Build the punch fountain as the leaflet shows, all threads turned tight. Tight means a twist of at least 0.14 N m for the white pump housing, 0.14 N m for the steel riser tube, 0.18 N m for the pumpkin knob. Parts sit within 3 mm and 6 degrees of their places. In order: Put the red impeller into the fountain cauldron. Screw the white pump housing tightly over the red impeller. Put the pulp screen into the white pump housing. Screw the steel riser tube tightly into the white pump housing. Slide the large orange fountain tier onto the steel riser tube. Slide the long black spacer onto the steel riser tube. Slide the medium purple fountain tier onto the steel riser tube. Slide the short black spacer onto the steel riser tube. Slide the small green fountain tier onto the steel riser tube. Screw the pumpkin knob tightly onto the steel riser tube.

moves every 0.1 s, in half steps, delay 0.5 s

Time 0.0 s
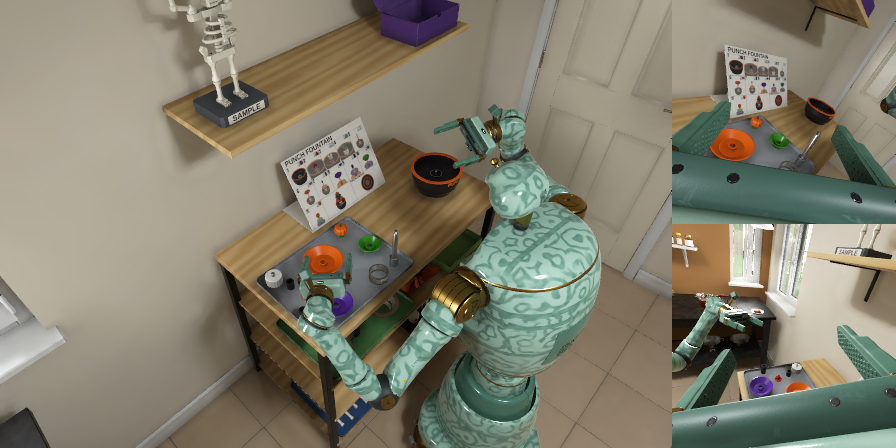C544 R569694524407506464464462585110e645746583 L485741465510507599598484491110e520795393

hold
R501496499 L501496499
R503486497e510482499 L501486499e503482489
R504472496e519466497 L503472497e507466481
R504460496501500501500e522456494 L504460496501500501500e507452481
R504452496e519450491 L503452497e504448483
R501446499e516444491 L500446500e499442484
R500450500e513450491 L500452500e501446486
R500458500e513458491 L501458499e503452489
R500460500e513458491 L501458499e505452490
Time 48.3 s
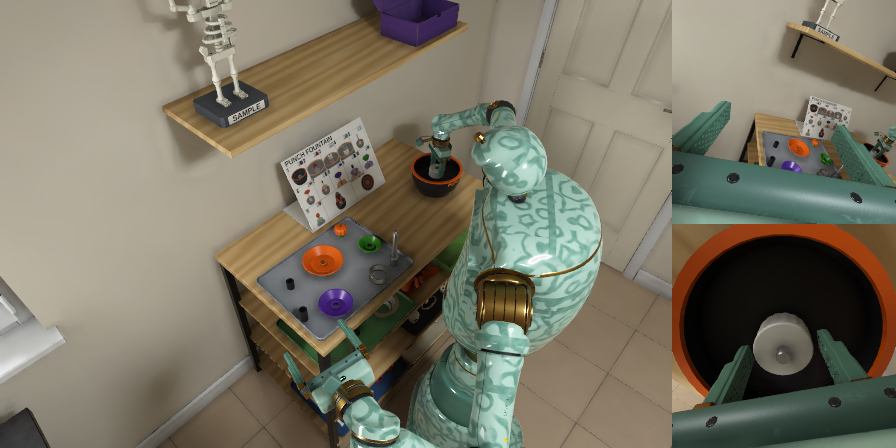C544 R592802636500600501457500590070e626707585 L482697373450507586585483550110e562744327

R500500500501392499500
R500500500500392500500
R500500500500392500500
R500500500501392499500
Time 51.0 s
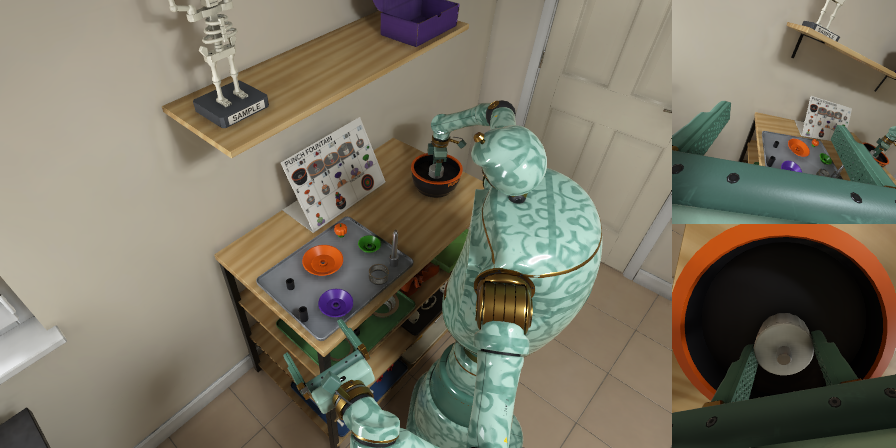C544 R592802635500600500484500401058e626708585 L482698373450507586585483550110e562744327

R500500500499622501500
R500500500499620501500
R500500500500620503500
R500500500500620503500
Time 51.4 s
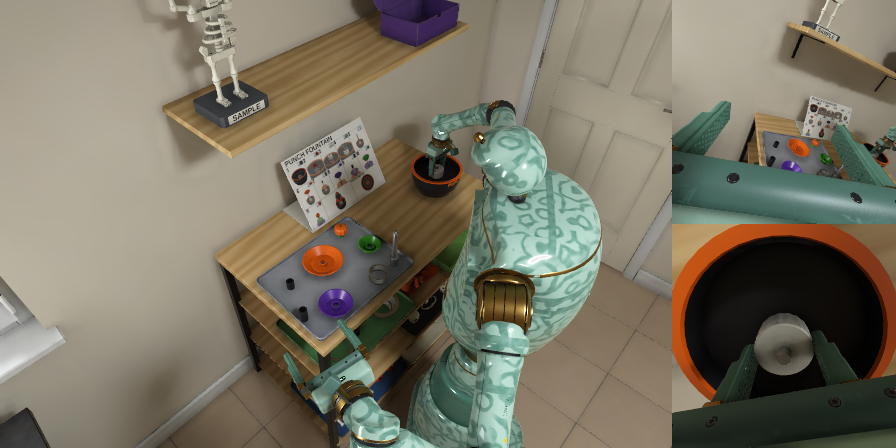C544 R592802636501600501415501447058e626707585 L482698373450507586585483550110e562744327

R501500501500620503500
R500500500500620503500
R501500501500620503500
R501500501501616501500
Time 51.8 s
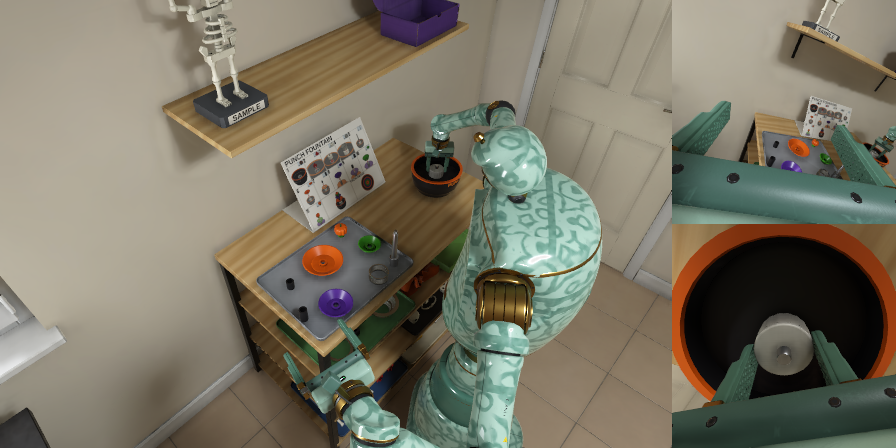C544 R592802636501600500405501531058e626708585 L482697373450507586585483550110e562744327

R501500501500596500500
R501500501500570500500
R500500500500550500500
R499500501500536500500
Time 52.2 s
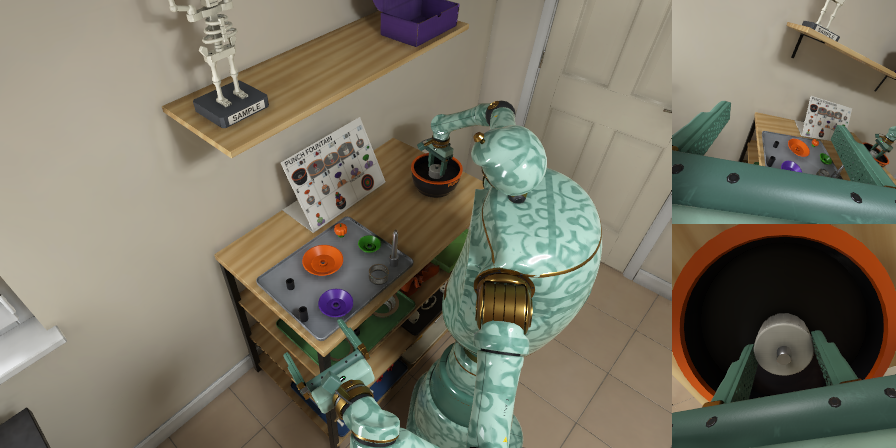C544 R592803635500600500462500593058e626708585 L482697373450507586585483550110e562744327

R499500501500522500500
hold
hold
R501500501501502501517
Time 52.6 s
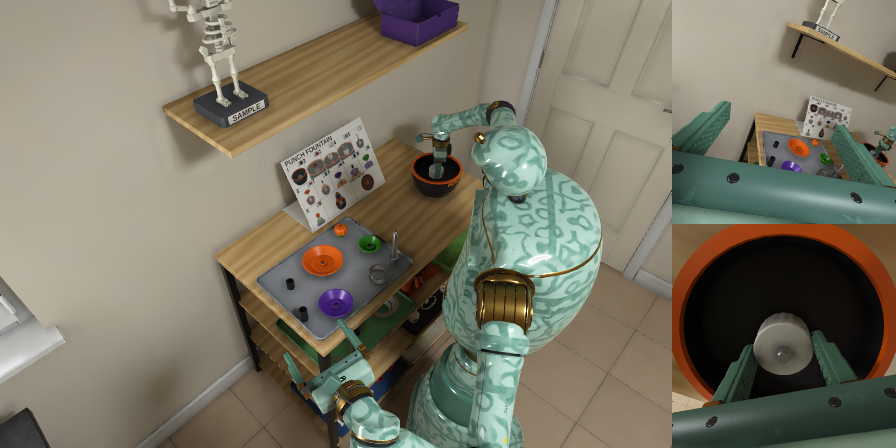C544 R592803635500600500515500599058e626708585 L482697373450507586585483550110e562744327

hold
R500500500500502500500
hold
R500496500500496500500
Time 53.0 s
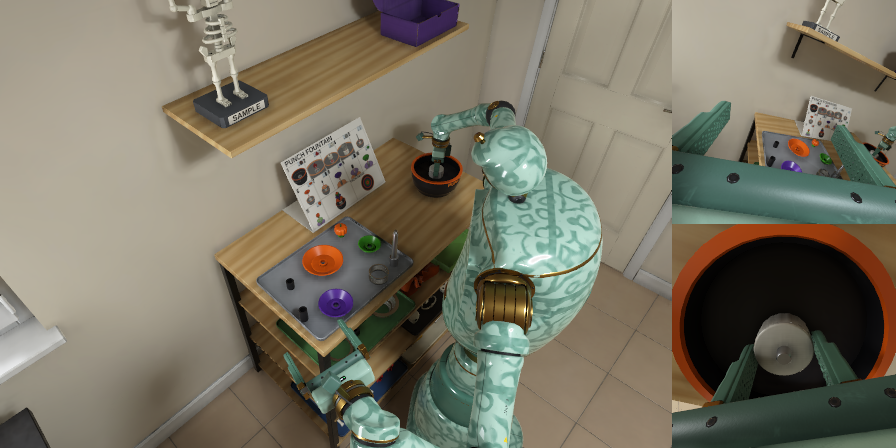C544 R592803635500600500524500597058e626708585 L482698373450507586585483550110e562744327

R500482500500474500500
R499464496500448500500
R494448481503432500500
R487446461503424500500
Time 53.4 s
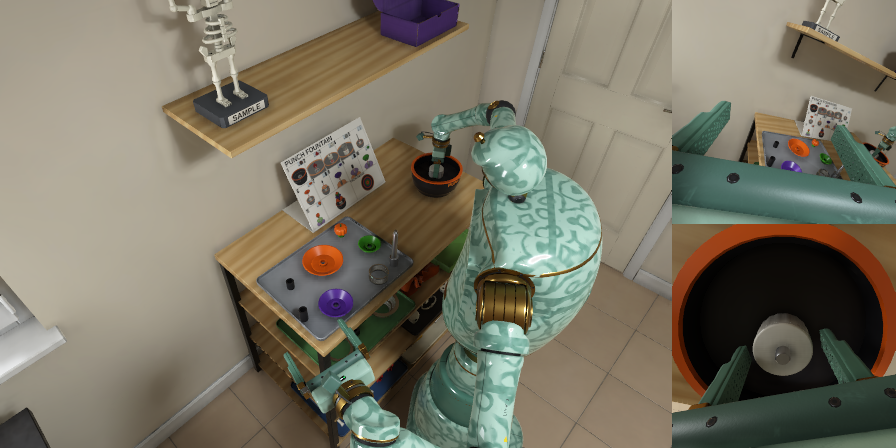C544 R592803636500600500525500597075e626708585 L482697373450507586585483550110e562744327

R477462432503416500500e532446488
R468482405506408500500
R462492392507402502500
R461494387507396499511
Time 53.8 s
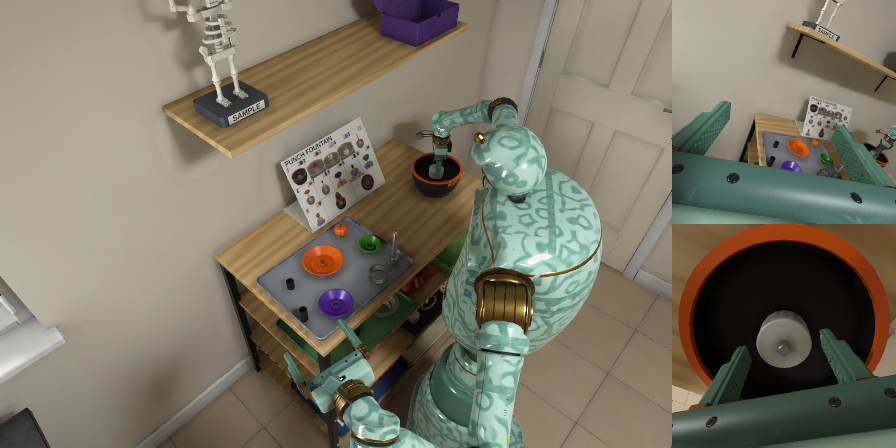C544 R591796634500600501493499600075e628702585 L482697374450507586585483550110e562744327

R461494387509392498500
R462494389509390498500
R462492389511388498500
R462494389513388496500
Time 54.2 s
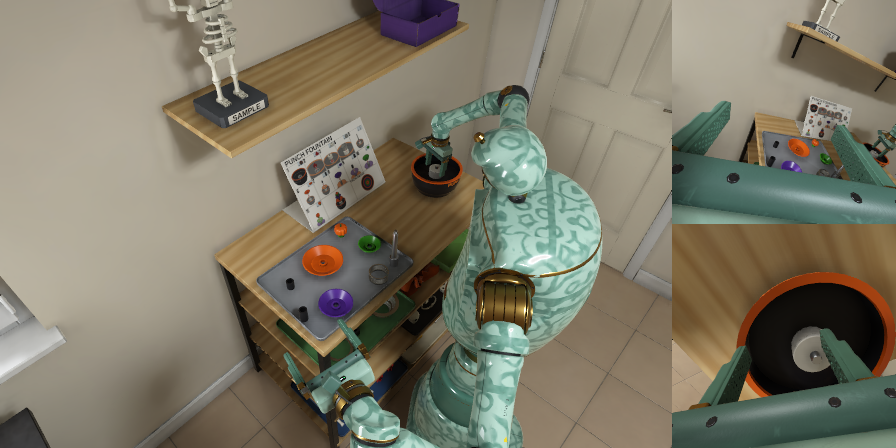C544 R585791617498600505434495575075e634691583 L482697373450507586585483550110e562744327

R461494390513388494500
R459494394515386492500
R456492394517384492500
R452492395519382491500
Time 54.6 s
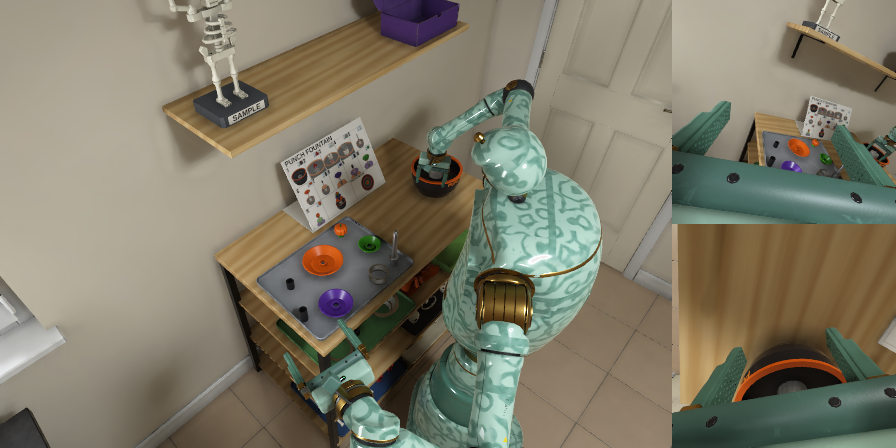C544 R577789594494599510400494504086e635688582 L482697373450507586585483550110e562744327

R449492398520382490500
R446494401519384488500
R442494402521386487500e428622498
R437494406523388487500e409620485
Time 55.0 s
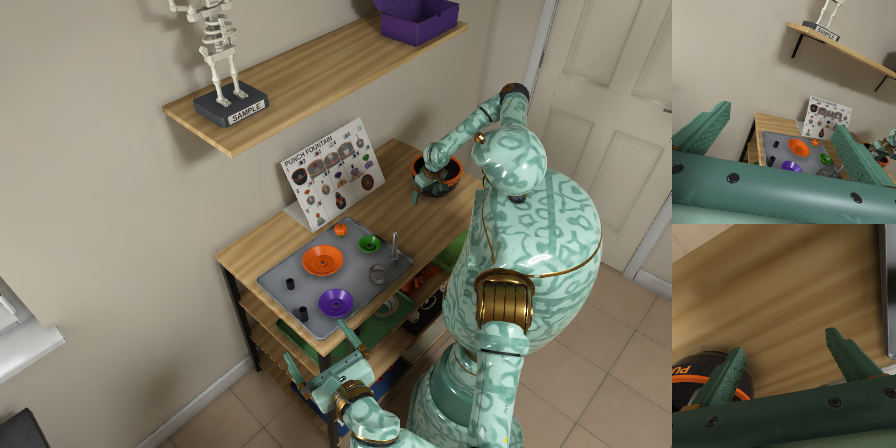C544 R568788571490598514430503428086e631694584 L482697373450507586585483550110e562744327

R431492408526388487500e392608473
R430492410528390486500
R427492410528392486500
R427496412526396484500
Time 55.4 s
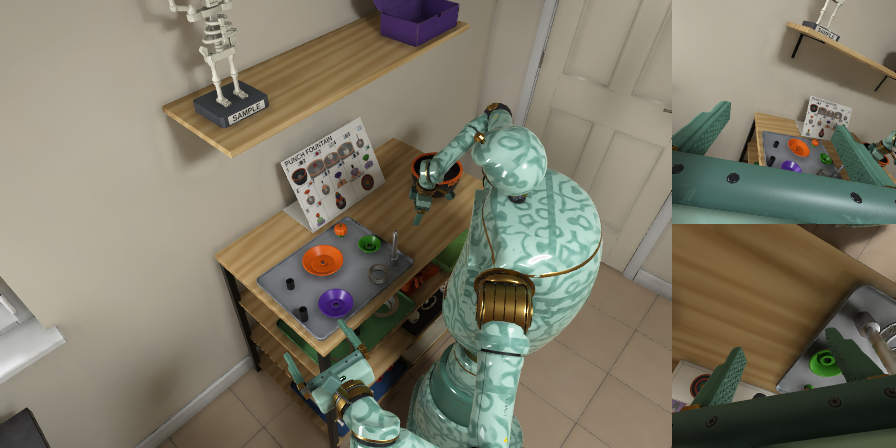C544 R556786550484597517509519402086e620717585 L482697373450507586585483550110e562744327

R425502414526400484500
R429514418526404484500
R446538433524410484500
R466560456521418484500
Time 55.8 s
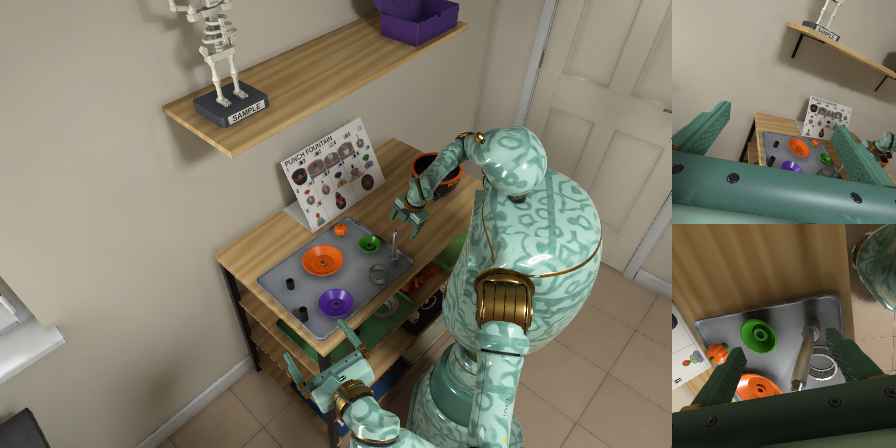C544 R541785531478595521577530444086e596737578 L482697373450507586585483550110e562744327

R484574479519426485500
R493578493519430485500
R500564500518434487500
R501544501515440487500
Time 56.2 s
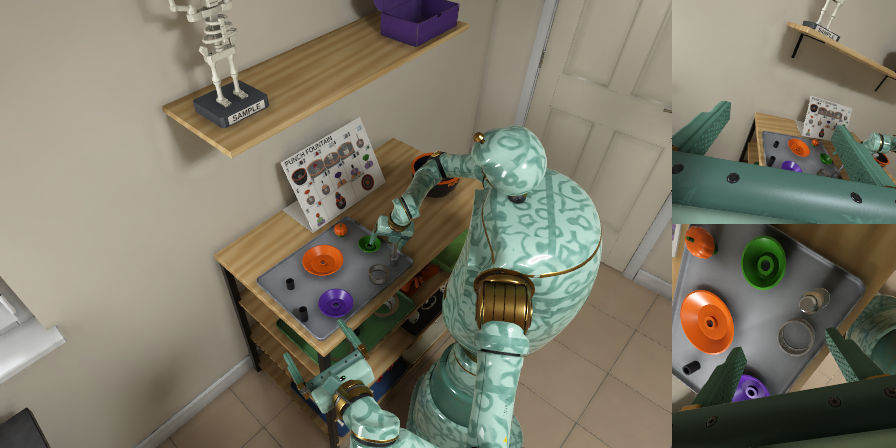C544 R526788514475594523596522514086e576745564 L482698373450507586585483551110e562744327

R503522503509464492500
hold
hold
hold
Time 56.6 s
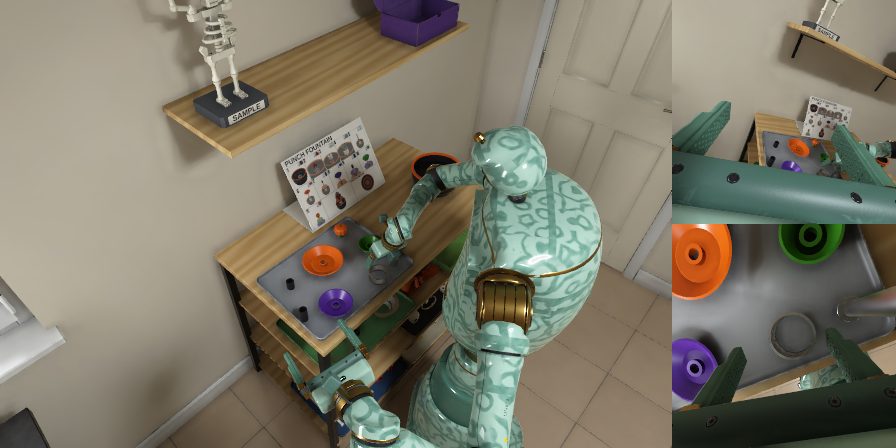C544 R524803511474594524577506563086e577751559 L482697373450507586585483550110e562744327

hold
R501500499500500500500
R500506503
R497518505
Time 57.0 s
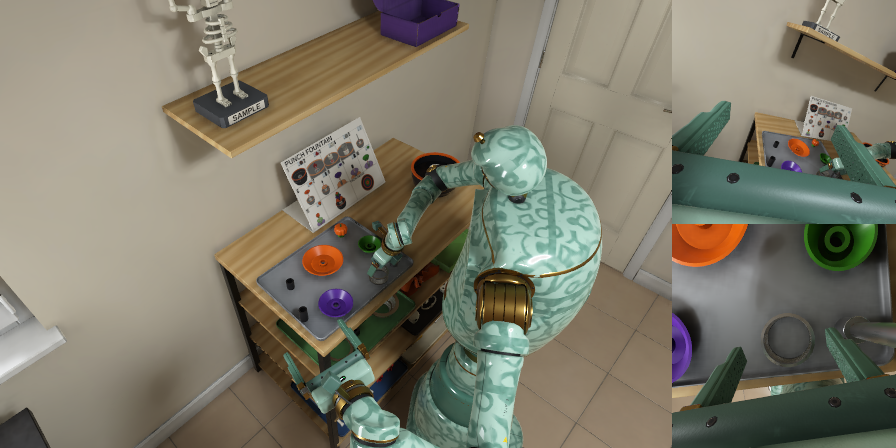C544 R524805511474594523566500575086e577751560 L482697373450507586585483550110e562744327

R495530507
R497540505
R498538504
R500532503
R500520500
R500510500
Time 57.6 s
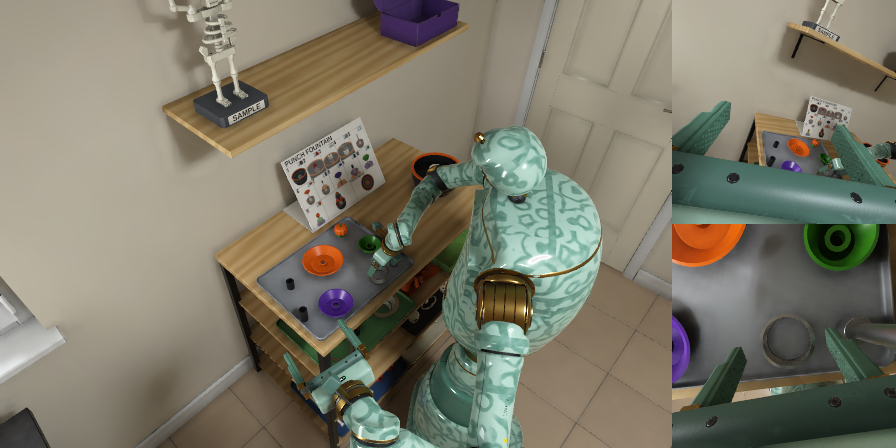C544 R524808512474594523566500575086e578752560 L482697373450507586585483550110e562744327

hold
hold
R501498499499500501496
hold
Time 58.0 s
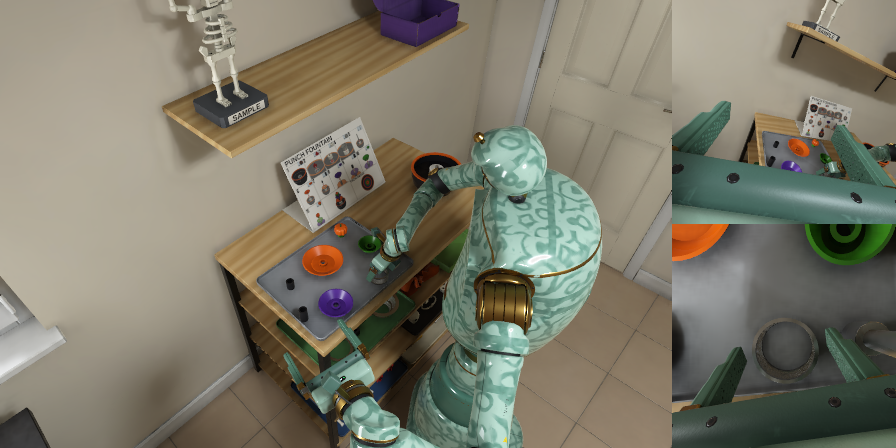C544 R523816513474594523567500575086e579754558 L482698373450507586585483550110e562744327

R500500500500500500496
R500500500
R500498500500500500496
hold
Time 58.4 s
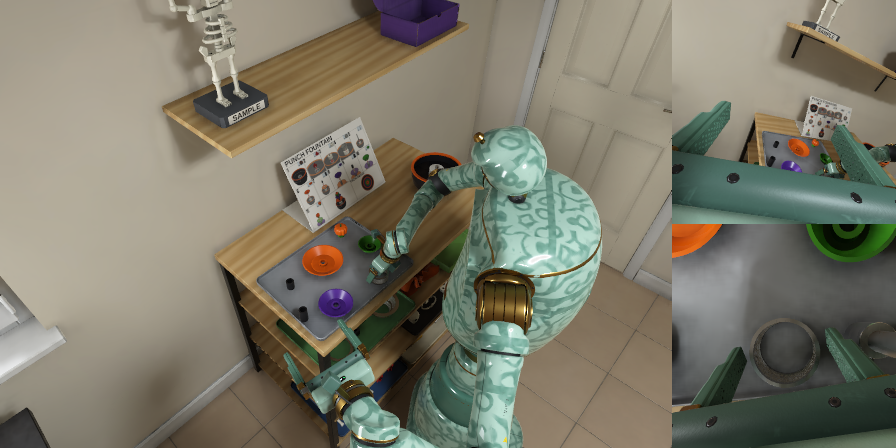C544 R523816513474594523566500575086e579754559 L482698373450507586585483550110e562744327

R501500501500500500496
hold
R500500500500500500496
hold
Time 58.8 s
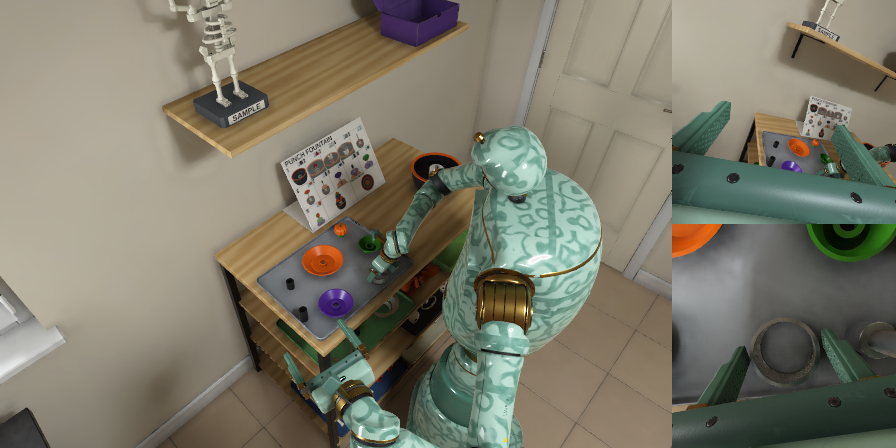C544 R523816512474594523566500575074e579754559 L482698373450507586585483550110e562744327

R500498500500500500496
hold
hold
hold
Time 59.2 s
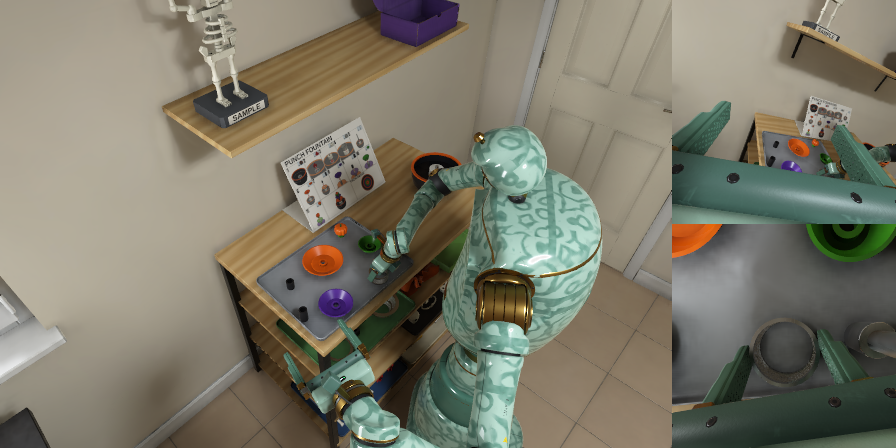C544 R523816513473594523566500575068e579754559 L482698373450507586585483550110e562744327

R501482499
R501462499
R501432501500502500500
R500408503500504500500
R501394501501506499500
R501388501501508499500
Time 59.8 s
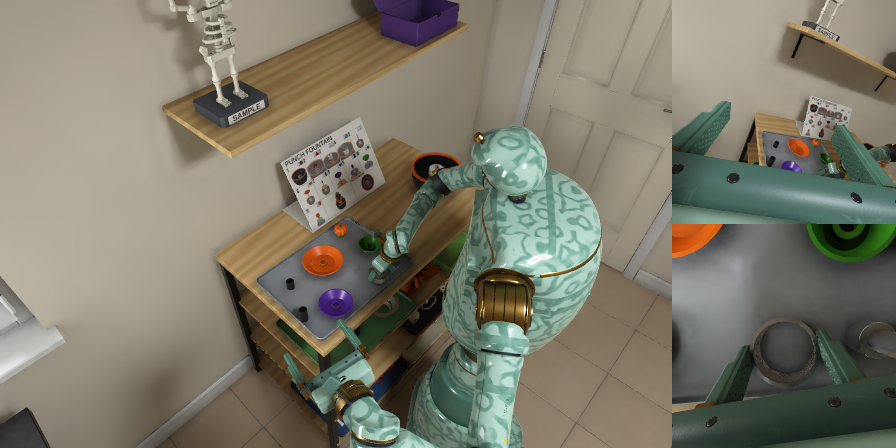C544 R523816512474594523566500575068e579754559 L482698373450507586585483550110e562744327

R500384508501512499500
R499392523501512499500
R497414556501514499500e499436538
R495442588501514499500
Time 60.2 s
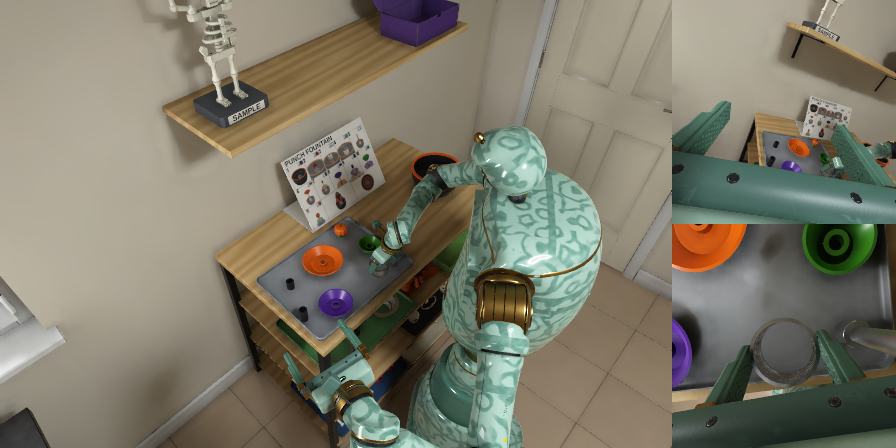C544 R523801513473594523568501574068e576748562 L482697373450507586585483550110e562744327

R493474609500514500500
R494496616501514501500
R498508617501514501500
R505510614501514501500
